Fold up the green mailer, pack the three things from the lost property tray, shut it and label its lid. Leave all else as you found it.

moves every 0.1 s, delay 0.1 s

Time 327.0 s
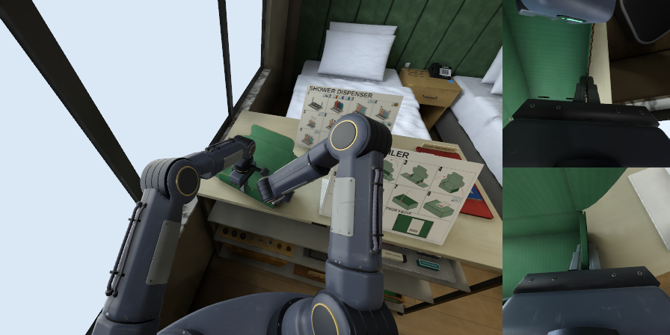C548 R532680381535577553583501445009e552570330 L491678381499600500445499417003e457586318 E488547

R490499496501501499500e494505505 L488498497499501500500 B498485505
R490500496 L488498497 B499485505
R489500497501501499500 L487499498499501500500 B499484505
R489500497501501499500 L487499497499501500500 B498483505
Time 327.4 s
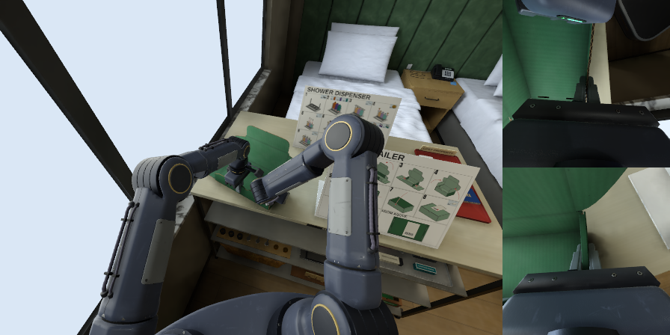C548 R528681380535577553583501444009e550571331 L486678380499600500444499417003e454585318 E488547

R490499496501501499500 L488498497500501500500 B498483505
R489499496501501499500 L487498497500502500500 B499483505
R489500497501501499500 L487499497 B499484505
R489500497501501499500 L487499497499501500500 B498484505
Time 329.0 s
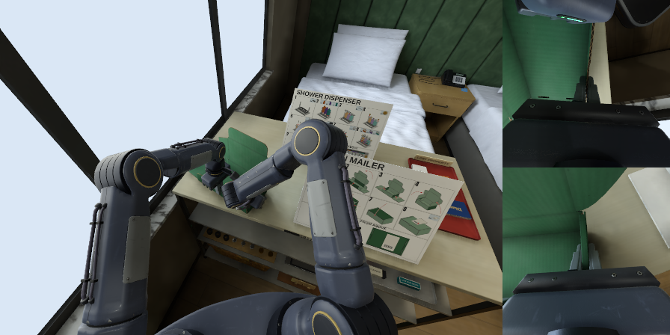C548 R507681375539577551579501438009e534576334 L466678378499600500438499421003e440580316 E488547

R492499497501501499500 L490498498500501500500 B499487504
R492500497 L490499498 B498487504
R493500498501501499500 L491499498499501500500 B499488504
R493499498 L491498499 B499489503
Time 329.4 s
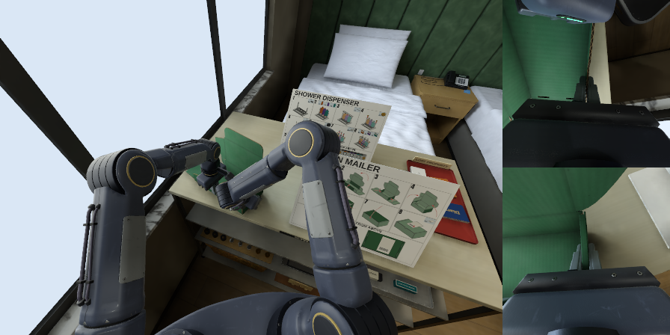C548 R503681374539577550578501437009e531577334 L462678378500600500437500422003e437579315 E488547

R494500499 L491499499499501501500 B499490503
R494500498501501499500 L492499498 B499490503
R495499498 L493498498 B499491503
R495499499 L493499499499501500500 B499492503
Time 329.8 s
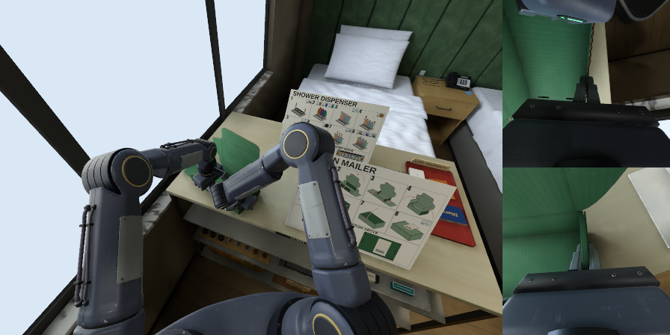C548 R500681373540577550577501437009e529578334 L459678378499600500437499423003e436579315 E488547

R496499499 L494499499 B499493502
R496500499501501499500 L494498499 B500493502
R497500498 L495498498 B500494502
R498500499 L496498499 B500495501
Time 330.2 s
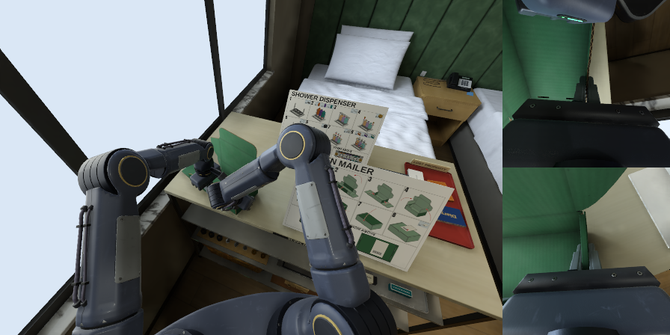C548 R498681373540577550577501436009e527578334 L457678378499600500436499423003e434579315 E488547

R499500499 L497498499 B499496501
L497498499
R500500499 B500498501
hold
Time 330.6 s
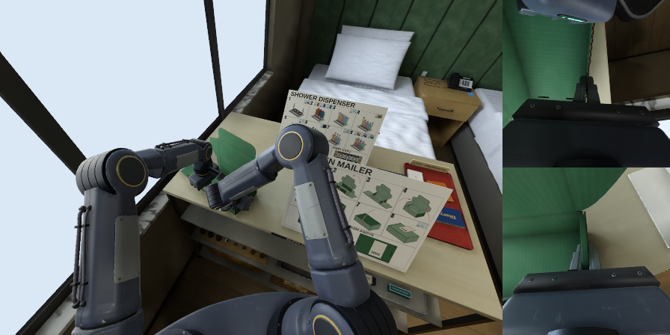C548 R497681373540577549577501436009e527579334 L456678378499600500436499423003e434578315 E488547

L499499499
hold
hold
hold
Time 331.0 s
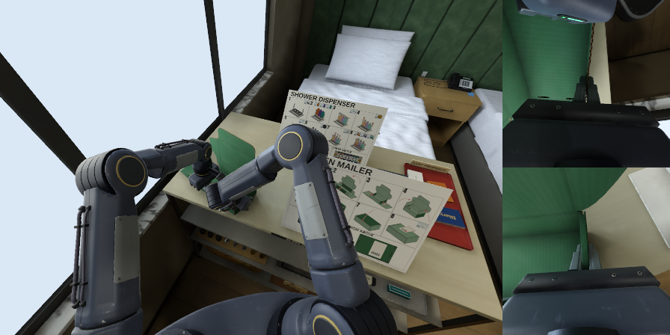C548 R497681373540577549577501436009e527579334 L456678378499600500436499423003e434578314 E488547

R500499499500500500500 L500499499500500500500
hold
hold
hold
L501499499500500500513
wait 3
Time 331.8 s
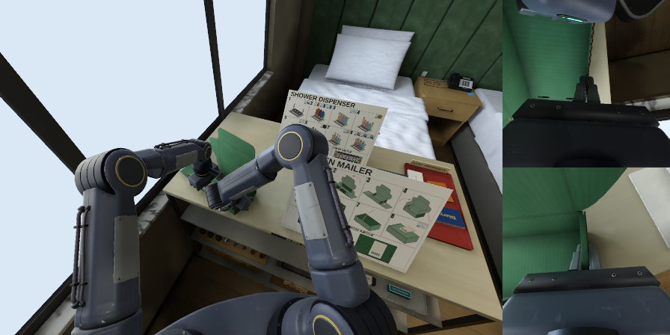C548 R497681373541577549577501436009e526579334 L456678378500600500436499423016e434578314 E488547

L500498499
L500483499
L500465499500499500484
R501499501500498500500 L498467502498494500500
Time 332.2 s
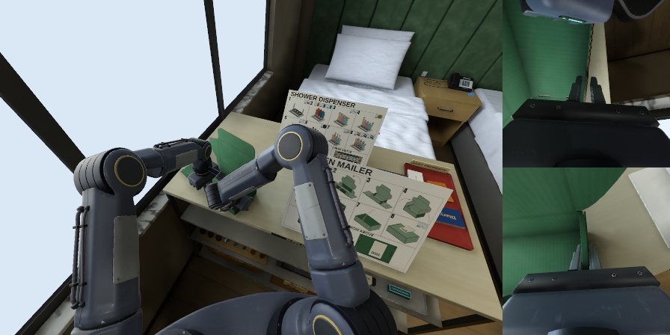C548 R497681373541577549577500436009e526579334 L455675378500600499436499423016e433577313 E488547

R503499504500495500500 L496480506495487500500
R504500508501493500500 L495489507493483500500
R504499509501492501500 L496492505494482499500
R504499509500490500500 L496492503495482499500
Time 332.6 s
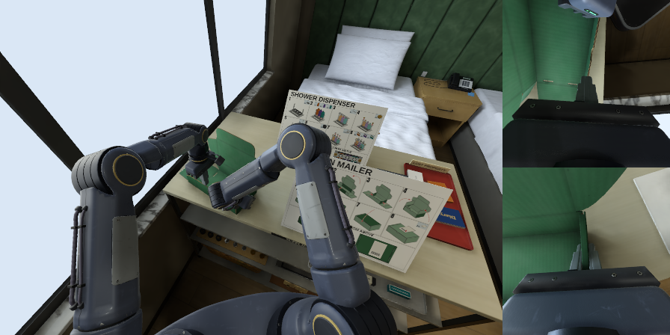C548 R498681375537577552581501441009e528578334 L454665380500600493450494414000e434577314 E488547

R504499511500489500500 L496493501495482500500
R504499512500489500500 L496494500496481499500
R503499512500488501500 L497494499496481499500
R502499513501488501500 L497494498496482499500
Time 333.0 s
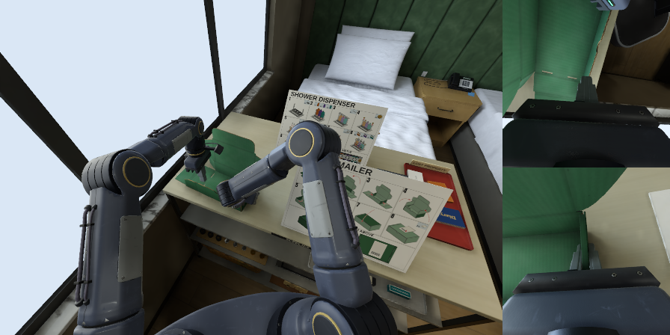C548 R500681380529577557589500455009e533577334 L452662381505599486476488404000e435580315 E488547

R502499514501488500500 L498496497497482499500
R502499514500487500500 L497496497497481499500
R503499514500487500500 L497496497496481498500
R502499514501487501500 L497496497497481498500
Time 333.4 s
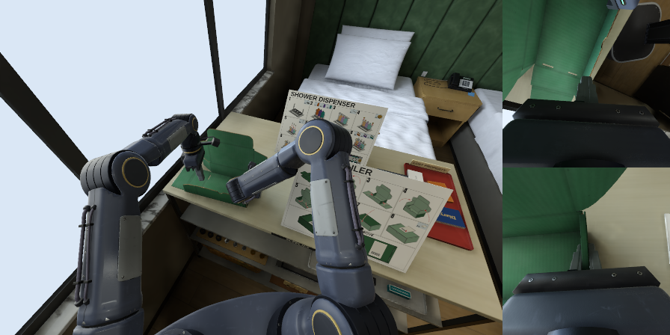C548 R501681386517577561596500473009e538575334 L451660381511598483504483402000e434581316 E488547

R499499514501487501500 L498497496497482498500
R499498514500487500500 L499497494497482498500
R499499515500487500500 L499498494497481498500
R499499514501487501500 L499497494498481498500
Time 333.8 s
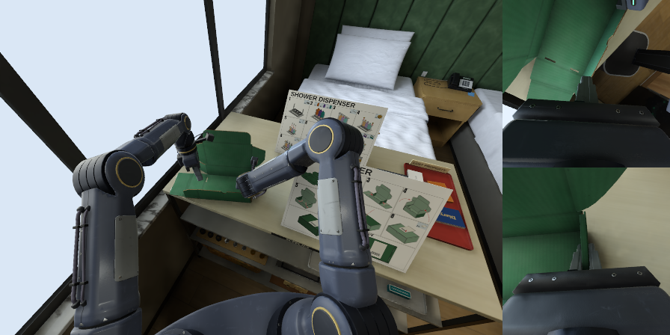C548 R501681394503577564600500495009e545575334 L450659379520596483534477409000e430579314 E488547

R498499513500487501500 L499498494498482498500
R498499514500487500500e511505502 L499498493498481498500
R496499513501486500500e509505502 L500499493498481497500
R495499513501486501500e506504502 L500499492498481497500
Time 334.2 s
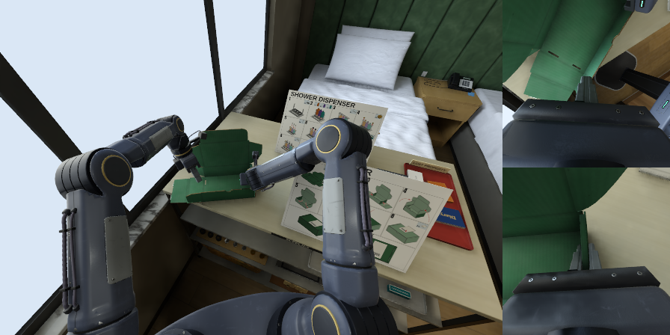C548 R500681400490577563599500516009e549576334 L450658377527595486558472423000e426574310 E488547

R495498513500487501500e503504502 L500499492498482497500
R495499513500487500500e498503502 L501499492498482497500
R495500513500487500500 L501499492498481497500
R494500511500487501500 L501499492499482497500
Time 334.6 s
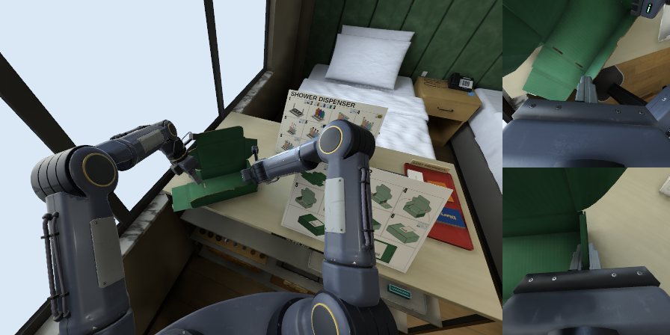C548 R498681406477577559593500536009e548577335 L450658374535593492576467444000e423569306 E488547

R494500510500487501500 L502500491499482497500
R493499512501488500500 L503500491499482497500
R491499513501488500500 L502500491499482497500
R492499512501487500500 L503499490499482497500
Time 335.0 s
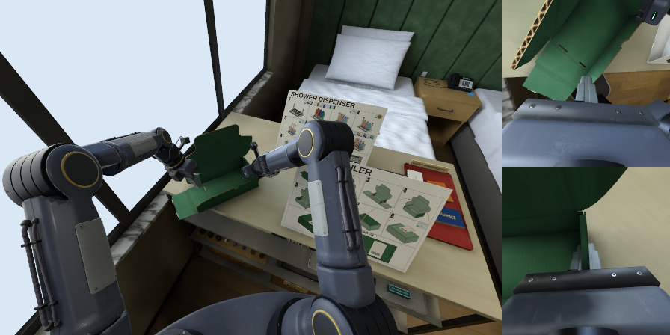C548 R495681412466577553584501554009e530575333 L451659370540592501587463468000e422564301 E488547

R494499511500487501500 L504499490499481497500
R493499510500487501500 L504499490500481496500
R491499508501488501500 L503500489500482496500
R492499507501489500500 L503500489500482496500
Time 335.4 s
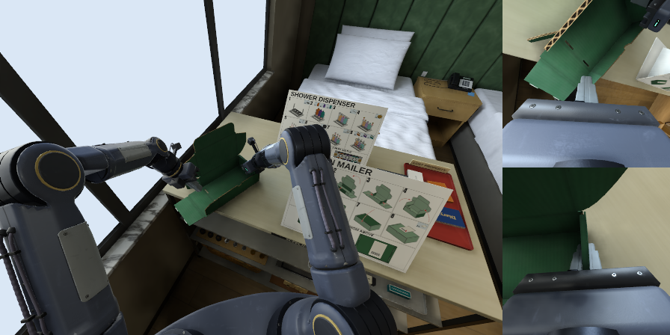C548 R492681416456577546573501568009e528579334 L452659367543590511590458491000e420560297 E488547

R492499508500488500500 L504499489500482496500
R492500506500489501500 L503499489500482495500
R493500505500490501500 L502500489500482495500
R493499505500490501500 L500500489500482495500
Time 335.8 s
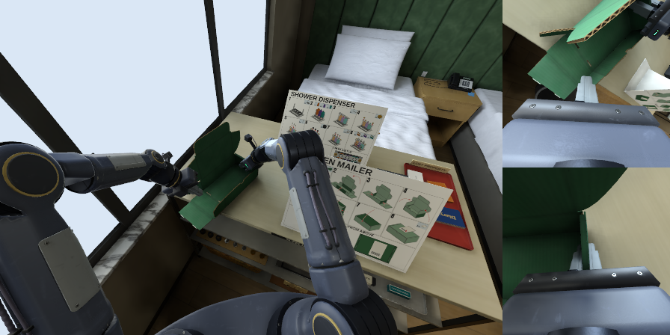C548 R488681420448577537559501581009e527587338 L453659362544586525585451519000e419554289 E488547

R493499505500491501500 L498500489501482494500
R495499503501494501500 L493500491502483493500
R497499500501497500500 L486501494502483492500
L480502499502483491500
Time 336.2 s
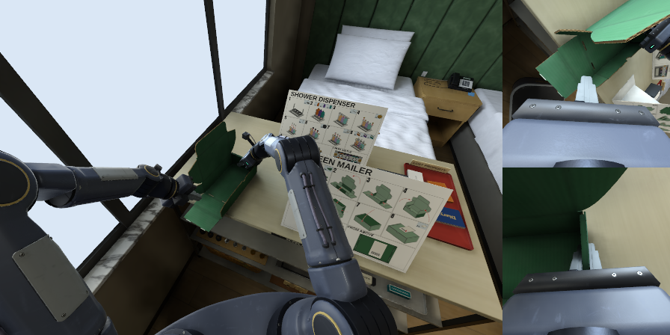C548 R485681422444577531550501587009e527591339 L452659358543582536574444538000e415553285 E488547

R499499500500499501500 L478502504502484491500
L478502508502485491500
R500500499 L480503511502485490500
L480503513502484490500
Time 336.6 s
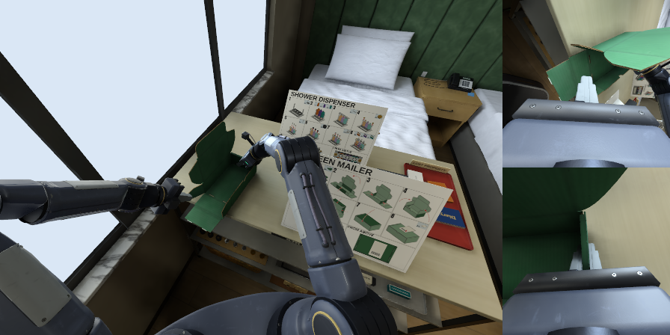C548 R485681422444577530548501588009e527591340 L443660360543575549555435552000e403557281 E488547

L480502513502485491500
L482503513502490494500
L482505514e496510508
L486507515
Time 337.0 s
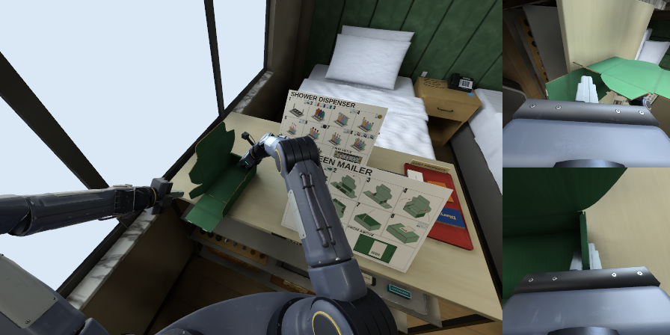C548 R485681422444577530548501588009e527591340 L434662366541568560533427560000e392565279 E488547

L489510517500500500500
L494514517
L498515516
L501515516
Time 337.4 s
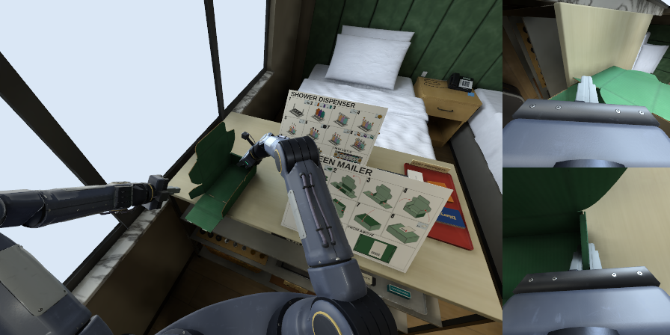C548 R485681422444577530548501588009e527591339 L429668374542568560533427560000e393571287 E488547

L503516516
L503512511
hold
hold
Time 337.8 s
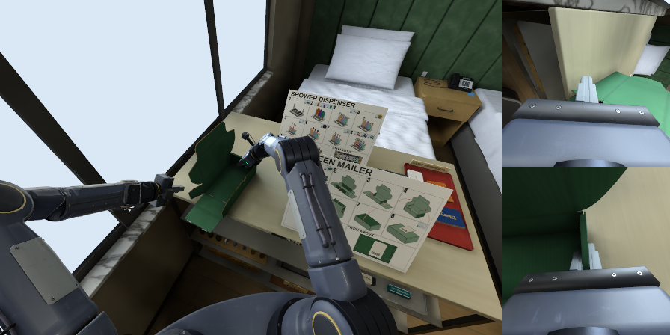C548 R485681422444577530548501588009e527591339 L429674380542568560533427560000e393576292 E488547

hold
hold
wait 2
L501498500
hold
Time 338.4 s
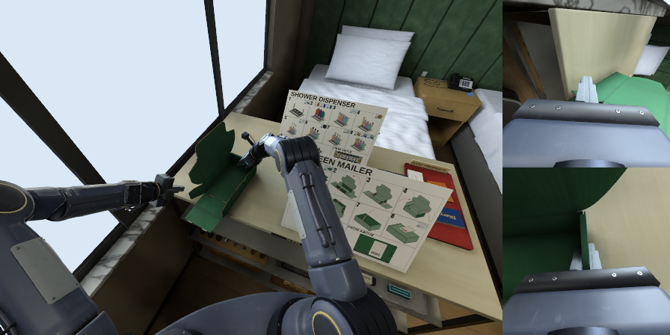C548 R485681422444577530548501588009e527591340 L429674380541568560533427560000e393576292 E488547

hold
L510509496502497502500
L520517491502495504500
L529513483501496503500
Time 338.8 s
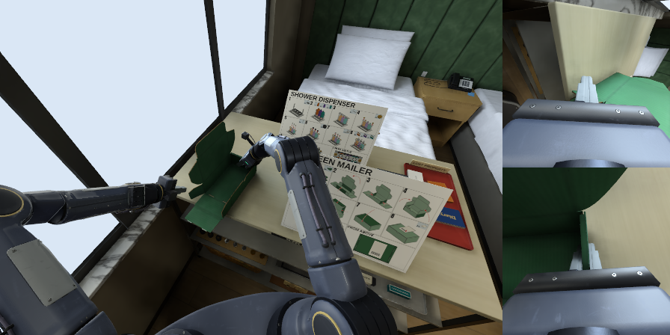C548 R485681422444577530548501588009e527591340 L433678379537568563533427560000e388582291 E488547

L535503478
L532498479501499502500
L527498486501497503500
L525499492500494506500
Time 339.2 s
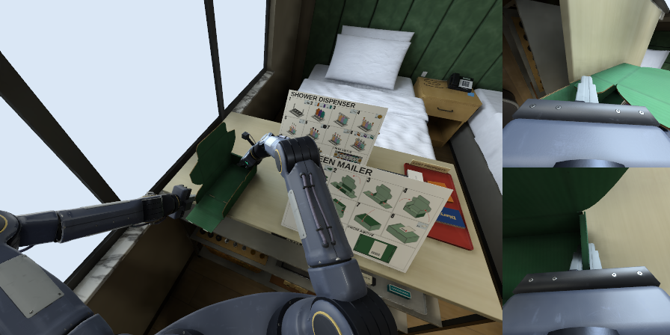C548 R485681422444577530547501588009e527591340 L446678371532569565533427560000e379595288 E488547

L525499497499492510500
L527498504498491512500
L526499510496491514500e541493539
L521499515494491516500e548491538
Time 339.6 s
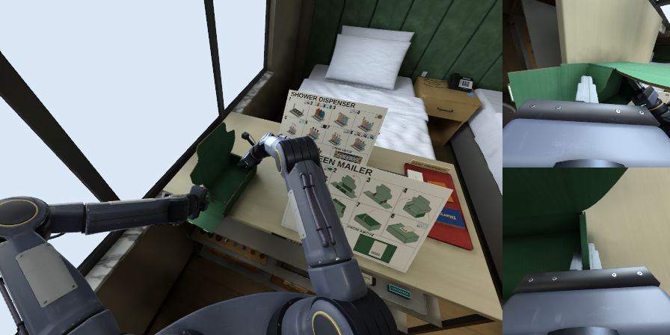C548 R485681422444577529547501588009e527591340 L457678373511575566537436567000e391595302 E488547

L516499518493492517500
L511499520493493516500
L506499520493494515500
L501499520493495514500
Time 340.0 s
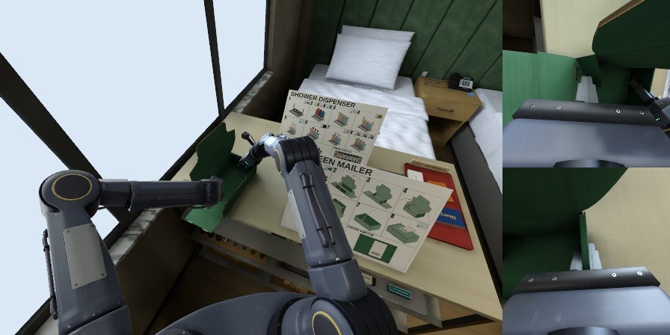C548 R485681422444577530548501588009e527591339 L462678380488580558542451576000e407592311 E488547

L497499519493497511500
L492500518494499507500
L491497514497500503500
L505486504500502497500
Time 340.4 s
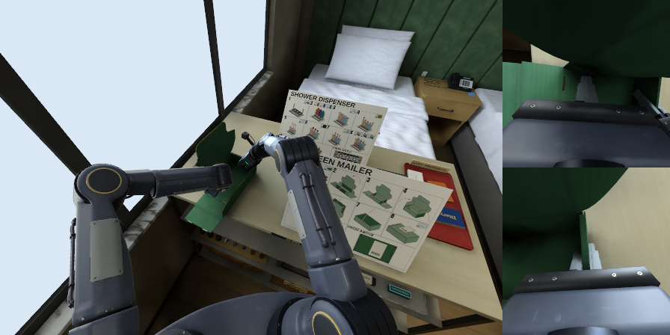C548 R485681422444577530548501587009e526591339 L460678388474583549545465582000e419593317 E488547

L521473492503504492500
L523465484504505489500e484482487
L517465480503505489500e479482484
L513470472503505489500e477481481
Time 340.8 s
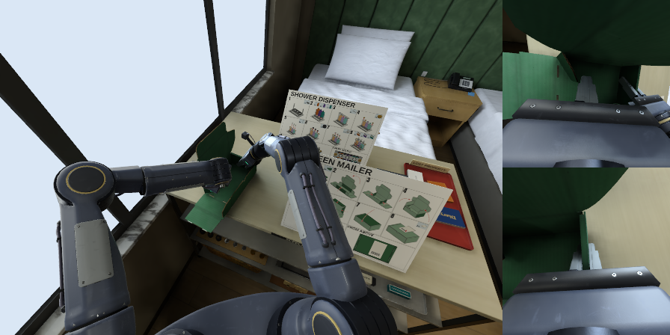C548 R485680422444577530548501588009e527591339 L467666384487584554545457578000e415588314 E488547

L512479465503505490500e477483480
L511488460503505490500e477488480
L511496458503505489500e478493482
L514504458503505489500e482501488
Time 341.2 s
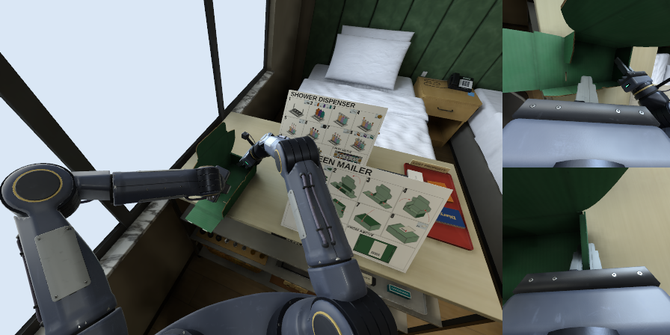C548 R485681422444577530548501588009e527591340 L472658369505581558543446572000e405580305 E488547

L518511462503505489500e486510496
L520521467503505489500e487523504
L517528475503505490500e487536509
L509536487503505489500
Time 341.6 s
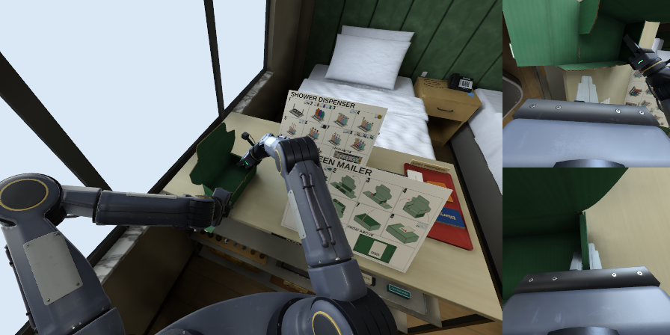C548 R485681422444577530548501588009e527591340 L480665354522576561539436566000e398584303 E488547

L500538499503505490500
L493525504502503494500
L488510506
L482501509
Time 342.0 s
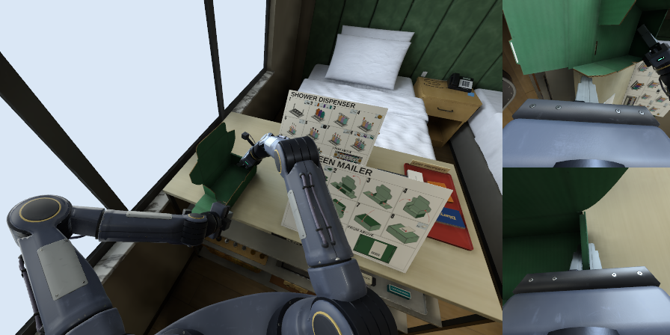C548 R485681422444577530548501588009e527591340 L478678353535571562534429562000e389603302 E488547

L477500513
L479500517498500502500
L483500521495500503500e510474500
L491499526493500504500e522471508
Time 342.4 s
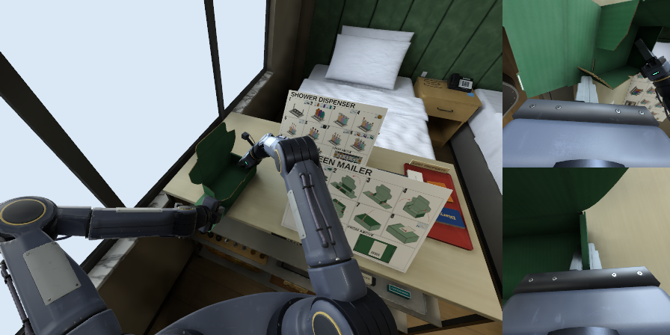C548 R485681422445577531549501587009e526591340 L470679361533574559536432565000e389595300 E488547

L498499529492499505500e533469515
L505498526492499505500e538472517
L509498523491500505500e537482517
L515498518491501503500
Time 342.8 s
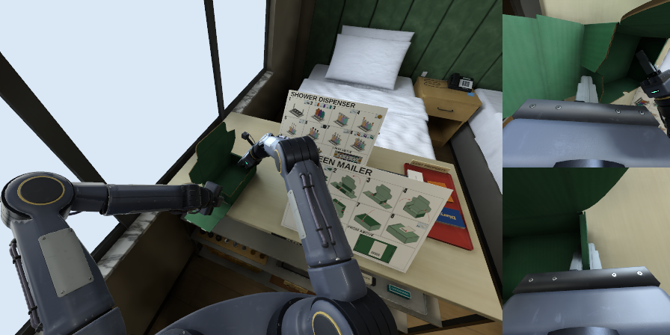C548 R485681422444577530549501587009e526591340 L470678373527583549540444573000e404584306 E488547

L522499514492502501500
L526500507495502499500
L526497501
L509481500501500499500
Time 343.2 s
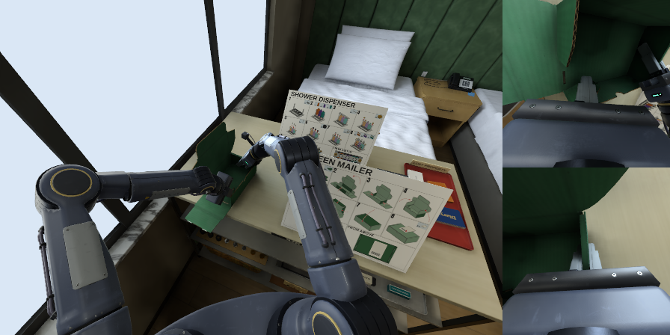C548 R485681421444577530548501588009e527591339 L481678377528587541542450576000e411587311 E488547

L491464500503500498500
L480458495504500498500
L479462488505499498500
R500499500498500502500 L478474477504499498500
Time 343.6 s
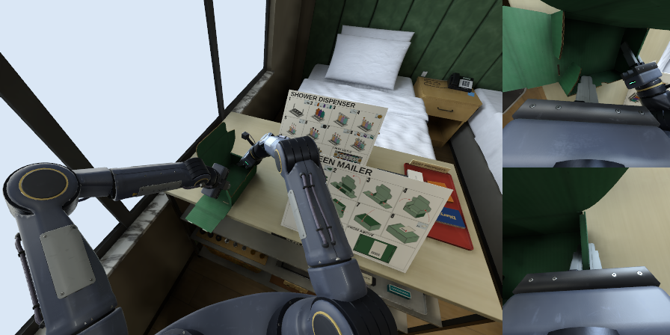C548 R485681422444577530548501588009e527591340 L475664376530584545540446574000e406580305 E488547

R500499500496500503500 L475486468504500499500
R500499500496500503500 L473496464504500499500
R500499500497500503500 L473503462504499498500
R501499500498500502500 L474506462504499498500
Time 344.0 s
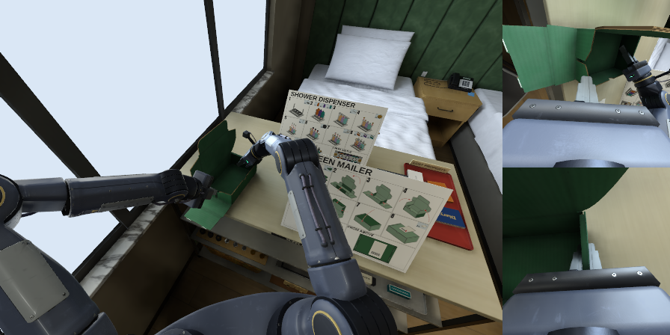C548 R485680422441577525548508587009e527594341 L463659360532579552538439570000e396567287 E488547

L474508460504500499500e480495470
L476513462503500499500e467514473
L477519464503500499500
L479524468504500499500
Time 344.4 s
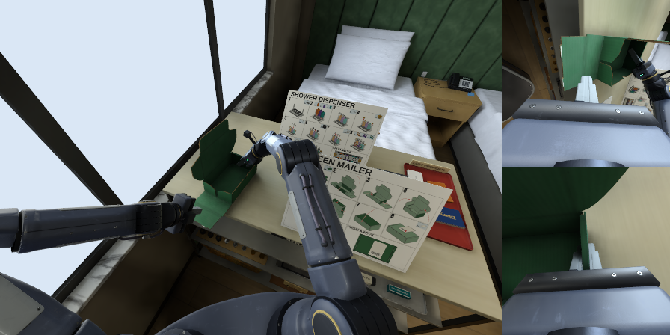C548 R485681422441577525548509587009e528595341 L451665344533576556536435567000e383571274 E488547

L482528472505499498500
L491534486505499498500
L500538500504499499500
L503526504502500500500
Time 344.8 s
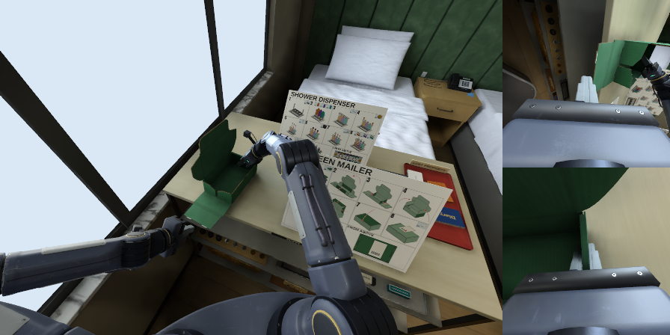C547 R485681422441577525548509587009e528595341 L447679337534571561534430563000e368598269 E488547

hold
hold
hold
hold
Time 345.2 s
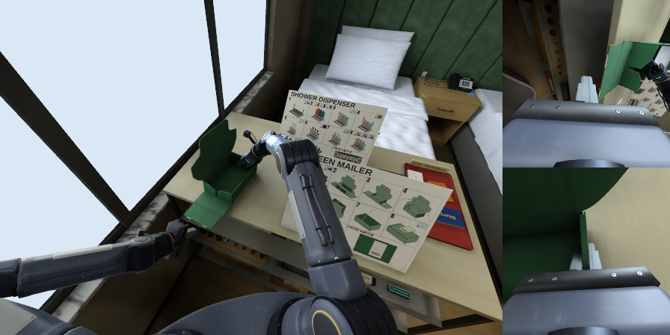C548 R485681422441577525548509587009e528595341 L447681338534571562534429562000e368601269 E488547

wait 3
R501499499
hold
hold
L508500513
L515500526e511507529
L514500522e509505524
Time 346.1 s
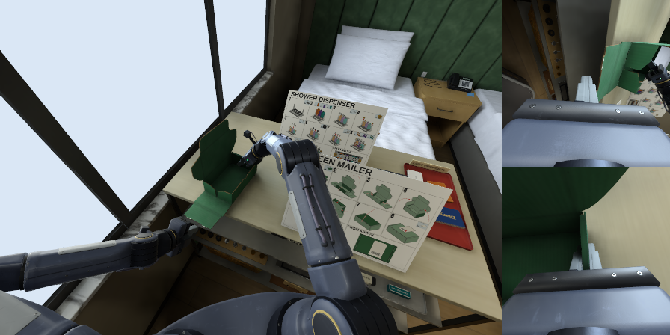C547 R485681422441577525548508587009e528595341 L449682342534571562534429562000e369601272 E488547

L507497511
R500499498502500500500 L504488506
R500500497503500498500 L505480507
R500500497504500498500 L506477508
